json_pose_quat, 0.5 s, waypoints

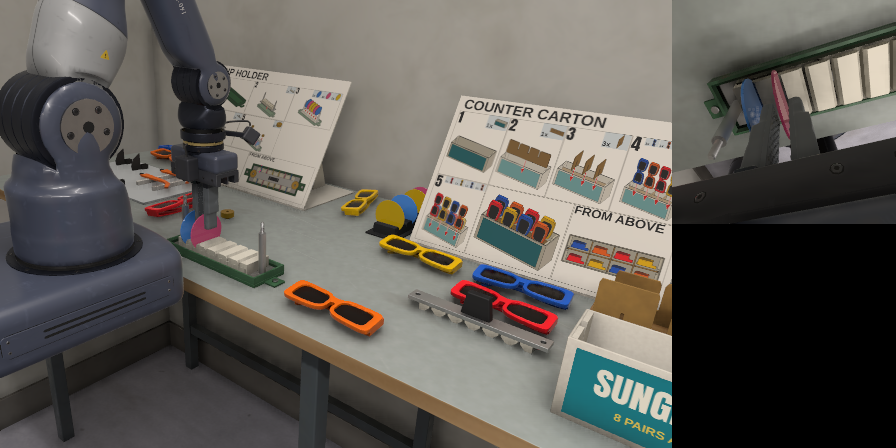R 283 11 864, 0 0 -100, 2 -100 0, 12. Base. Camera -250 -661 1180, 75 56 -35, 62 -79 5
{"arm": {"position": [0.283, 0.011, 0.864], "rotation": [0.001, -1.000, -0.010, -0.001], "gripper": 0.012}, "base": [0.000, 0.000, 0.000]}

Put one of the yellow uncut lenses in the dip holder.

{"arm": {"position": [0.314, -0.005, 0.932], "rotation": [-0.003, -0.998, 0.068, -0.011]}, "base": [0.000, 0.001, 0.001]}
